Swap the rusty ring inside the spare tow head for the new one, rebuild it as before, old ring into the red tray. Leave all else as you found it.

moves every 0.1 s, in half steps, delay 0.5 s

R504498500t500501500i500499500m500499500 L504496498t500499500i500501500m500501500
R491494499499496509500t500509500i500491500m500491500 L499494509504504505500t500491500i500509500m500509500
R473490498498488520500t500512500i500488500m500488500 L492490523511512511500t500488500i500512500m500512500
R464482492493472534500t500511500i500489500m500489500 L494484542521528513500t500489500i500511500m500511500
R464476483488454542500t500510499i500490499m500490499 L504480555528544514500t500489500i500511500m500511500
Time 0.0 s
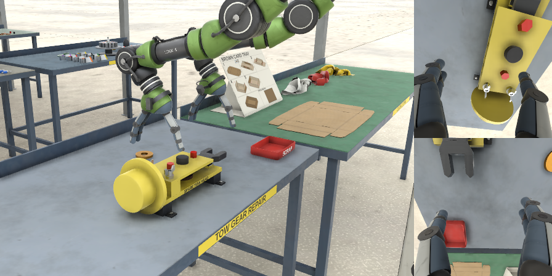C519 R505608607500600500411500545126t500425646i512574647m488574647e570524600 L466608550500600500589500455126t500575645i512426647m488426647e523521521

R477468473483432546500t500511500i500489500m500489500 L522476567533560512500t500489500i500511500m500511500
R492462462481414547500t500511500i500489500m500489500 L540470574535574511500t500489500i500511500m500511500
R504456459484402548500t500512500i500488500m500488500 L556464574537586510500t500489500i500511500m500511500
R512452458489398550500t500511500i500489500m500489500 L569460569534592509500t500489500i500511500m500511500
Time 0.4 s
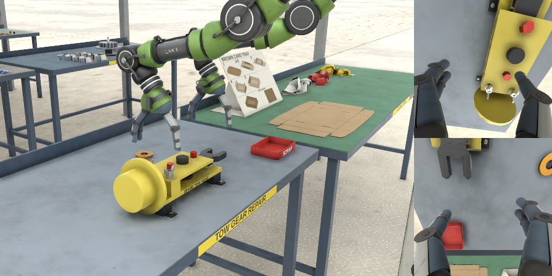C519 R501607606492600499409493540109t500436646i512562647m488562647e572526600 L465607553496600505587505450110t500564646i512437647m488437647e525523521

R520450461495398550500t500511500i500489500m500489500 L578458560533594510500t500489500i500511500m500511500
R528448464500400546500t500511500i500488500m500488500 L583456551529594512500t500489500i500511500m500511500
R539448470505402541500t500512500i500489500m500489500 L585454540525594513500t500489500i500512500m500512500
R548450475507406536500t500507499i500495499m500495499 L587452530523594514500t500488500i500512500m500512500
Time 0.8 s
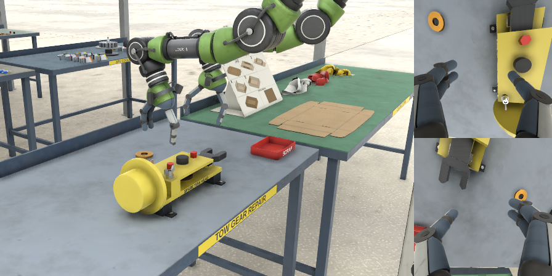C519 R497602601471594481404471503084t500449646i512550647m488550647e582534598 L469603564496597525563522425085t500552646i512450647m488450647e534530520

R558452482512410532500t500524493i500482496m500482496 L589452519519592514500t500488500i500512500m500512500
R562454488516412528500t500508498i500494499m500494499 L588452508515592515500t500492498i500506499m500506499
R569456494522412525500t500521494i500482497m500482497 L588452497512590517500t500476492i500519495m500519495
R576456500525412524500t500490503i500506502m500506502 L588450486508590518500t500492498i500506499m500506499
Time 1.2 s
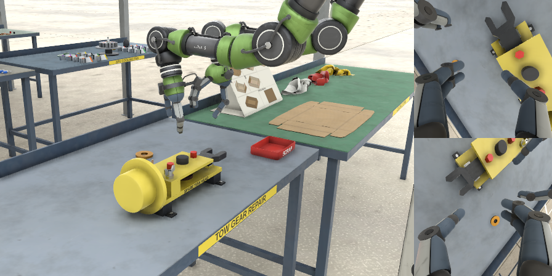C519 R501594595464585461427448455057t500462646i512537647m488537647e594540596 L481597573507591540517538409059t500539646i512462647m488462647e545537517

R582456508530412520500t500489503 L587450476504590520500t500481494i500515496m500515496
R588454517534410518500 L585448466502590521500t500510504i500494502m500494502
R592452526539410514500 L581448456499592522500
R596450535544412512500 L577446447495592524500
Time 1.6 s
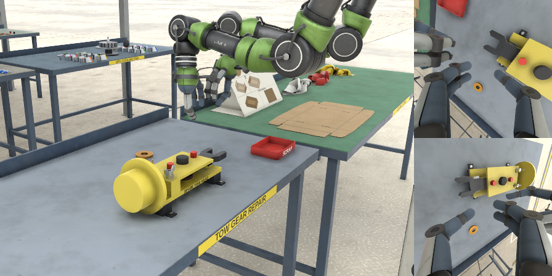C519 R510587592472583452466444424030t500478642i512525645m488525645e604544594 L495589576521589541469546417032t500524644i512475646m488475646e556542513

R598448545550414509500 L572442439490592526500
R596444552553416508500 L569440431487590530500
R591444555554424503500 L559442429486584528500t500501500
R580448555551434502500 L549448431486574528500
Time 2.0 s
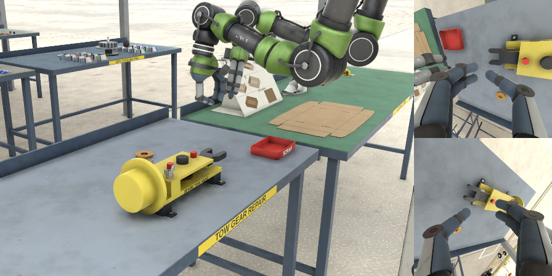C519 R525579595487590458519460410046t500468645i512531647m488531647e616547592 L510580570529591528425540448028t500523645i512478646m488478646e566546507

R565462546543448499500 L536460443486560523500
R548478536534462498500 L524476455488544518500
R530492524522476499500 L516488471492528512500
L508496483
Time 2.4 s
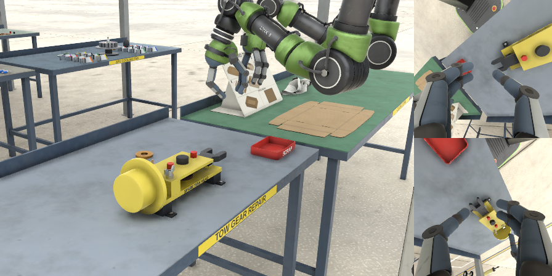C519 R538571603497597478555483418047t500467645i512532647m488532647e629548590 L519572561524596511405526483033t500526645i512475646m488475646e576548498

hold
L503500497
hold
hold
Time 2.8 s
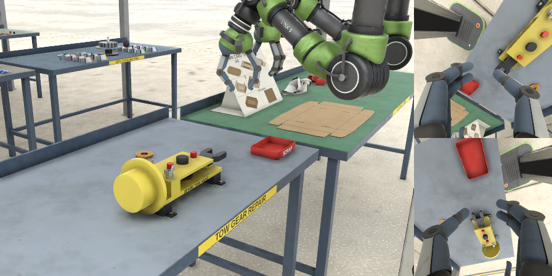C519 R547567609500600498573499432047t500467645i512532647m488532647e637548589 L524567552515599499402515510034t500526645i512475646m488475646e582548492

hold
hold
R503498497 L504498498
R505498496
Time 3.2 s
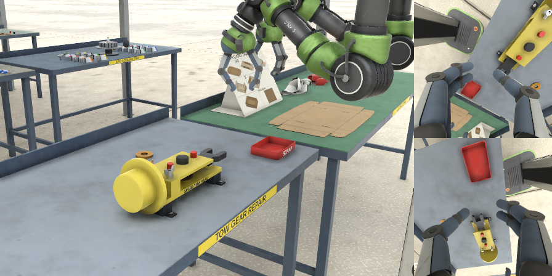C519 R548567610500600500575500433047t500467645i512532647m488532647e638548589 L524567552514599499402514512034t500526645i512475646m488475646e583548491

hold
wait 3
B502503499
B506512496
L501500497 B512524492
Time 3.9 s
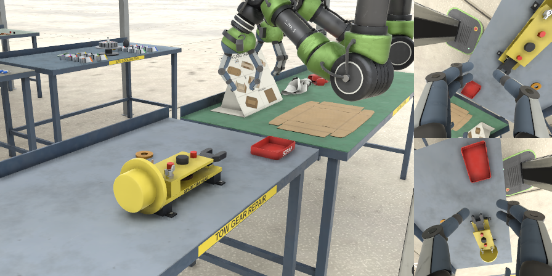C519 R548567610500600500575500433047t500467645i512532647m488532647e639548589 L524567552514599499402514512034t500526645i512475646m488475646e583548491

B518536489
B523546487
R490500492 B527554484
B529557482
B529558482
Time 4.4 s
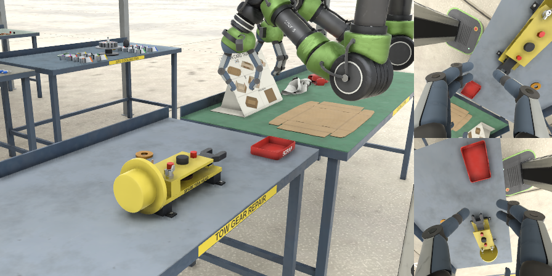C519 R547567609499600499574500433047t500467645i512532647m488532647e635548586 L523567551513599498402513513034t500526645i512475646m488475646e578548488

B528556483
R506498504500500500500 B526551484
R508498503 B523543486
B517534489
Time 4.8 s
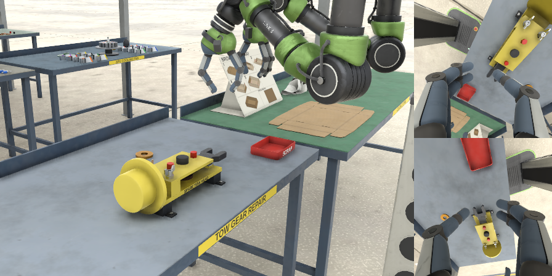C519 R531567598500600500571500430047t500467645i512532647m488532647e618548571 L505567541514599498402514517034t500526645i512475646m488475646e557548476

B511523493
B505511497
hold
hold
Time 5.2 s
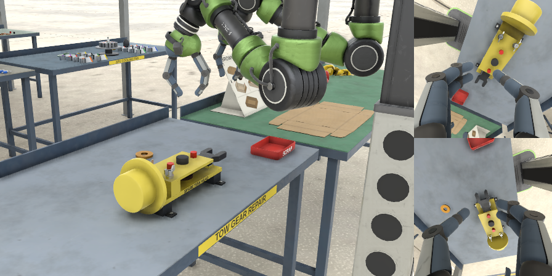C519 R514567588500600500568500426047t500467645i512532647m488532647e601548557 L484567532514599497403514521034t500526645i512475646m488475646e535548465

hold
hold
hold
hold
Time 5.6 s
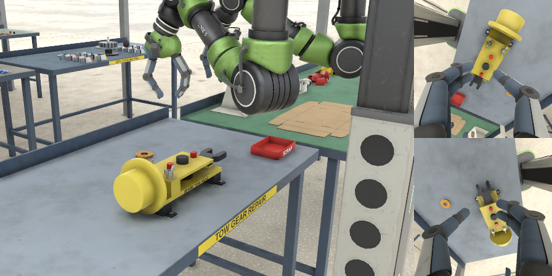C519 R507567584500600500566500425047t500467645i512532647m488532647e596548553 L477568529514599497404514523034t500526645i512475646m488475646e529548462

hold
hold
hold
hold
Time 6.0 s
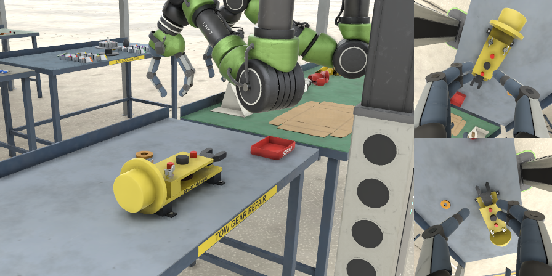C519 R509567585500600500566500425047t500467645i512532647m488532647e596548554 L478567530513599497404514523034t500526645i512475646m488475646e529548462

hold
hold
hold
R501502497 L501502497
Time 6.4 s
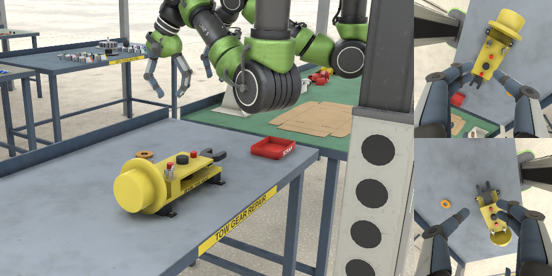C519 R508567585500600500566500425047t500467645i512532647m488532647e596548554 L477567529514599497404514523034t500526645i512475646m488475646e529548462

R503510498e500512500 L503510498e500512500
R503526498e500528500 L503526498e500528500
R503546498e500544500 L503546498e500544500
R502562499e504554500 L502562499e502554496
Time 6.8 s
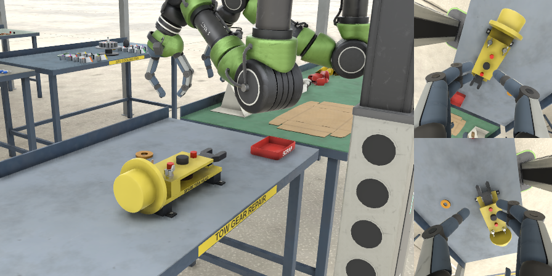C519 R508567585500600500566500425047t500467645i512532647m488532647e596548554 L478567530513599497404514523034t500526645i512475646m488475646e529548462

R502566499e504556500 L502566499e502558496
R500564500e502558499 L502564499e501558497
R502560499e502558499 L502560499e502558499
R502558499e500558500 L502558499e500558500
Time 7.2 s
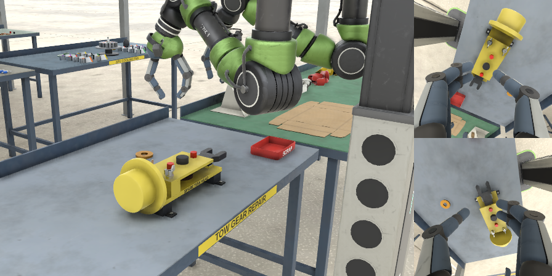C519 R508570585500600500566500425047t500467645i512532647m488532647e596551554 L478571529513599497404514523034t500526645i512475646m488475646e529551462

R503556498e500558500 L502556499e500558500
R502556499e498558501 L502556499e500558500
R502548499e496558500 L502548499e498558504
R502534499e492550502 L502534499e497550506
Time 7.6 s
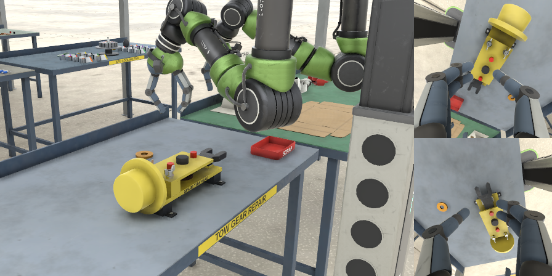C519 R508580585500600500566500425047t500467645i512532647m488532647e596560553 L478580530514599497404514523034t500526645i512475646m488475646e529561461

hold
hold
hold
hold
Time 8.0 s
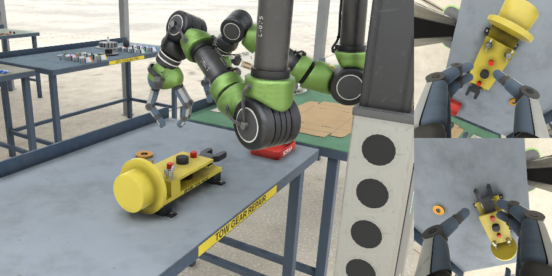C519 R508589585500600500566500425047t500467645i512532647m488532647e596569553 L478589530513599497404514523034t500526645i512475646m488475646e529570461

L508512491499504498500
L517528481498508497500
L530552464499514494500
L541570451498520492500
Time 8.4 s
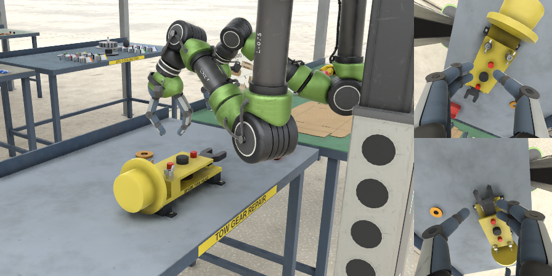C519 R508592585500600500566500425047t500467645i512532647m488532647e596573554 L478592530513599497404514523034t500526645i512475646m488475646e529574462

L547576445498522492500
L545572449498522492500
L534562462499516494500
L521554476
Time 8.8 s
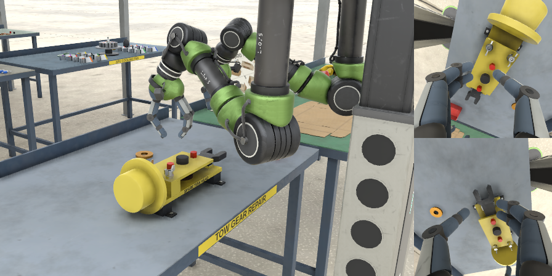C519 R508592585500600500566500425047t500467645i512532647m488532647e596573554 L480596528515599496405515526034t500526645i512475646m488475646e531573459

L512548489
L505542497500502500500
L502530508
L501514518
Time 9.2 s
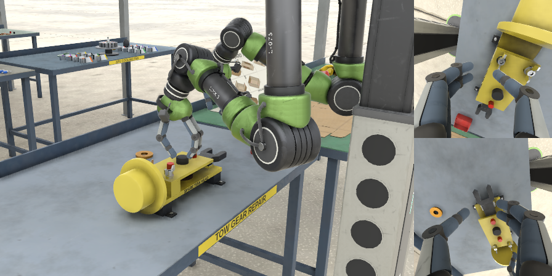C519 R508592585500600500566500425047t500467645i512532647m488532647e596573554 L486607519518598492409520537034t500526645i512475646m488475646e538572448

L498504524
L493500527
L486500529
L480500525t500504501
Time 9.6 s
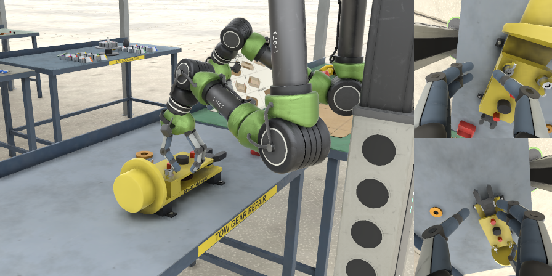C519 R508592585500600500566500425047t500467645i512532647m488532647e596573554 L487614518519598492410521538034t500526645i512475646m488475646e540571446

L475500521
L474500510t500505501
L480500505t500505501
Lt500505501
